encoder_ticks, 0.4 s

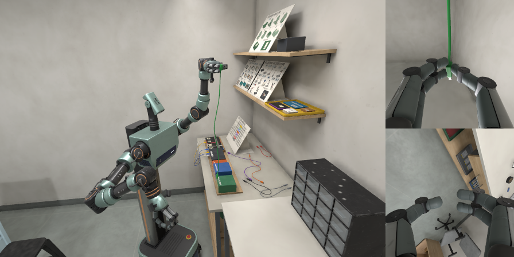R joints 27 74 110 70 -97 17, 508 -494 1129, 44 -9 -89, 90 3 44, 21, tips 0 -20 130, 12 19 131, -12 18 130. L joints 120 -15 47 35 -77 -92, 579 -75 1722, 69 -72 -3, 72 69 0, 3, tips 0 10 145, 12 -10 146, -12 -10 147. Torso joints 701. Base. Camera 956 -963 1800, -49 79 -35, 86 50 -8
2351,2887,3296,2842,939,2238,21,0,-20,130,12,19,131,-12,18,130,3418,1882,2584,2444,1176,1005,3,0,10,145,12,-10,146,-12,-10,147,701,0,0,2048

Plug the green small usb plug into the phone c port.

2352,2889,3303,2844,937,2244,21,0,-20,130,12,19,131,-12,19,130,3415,1886,2596,2446,1169,1007,0,0,-4,139,12,0,142,-12,2,142,701,-15,26,2111
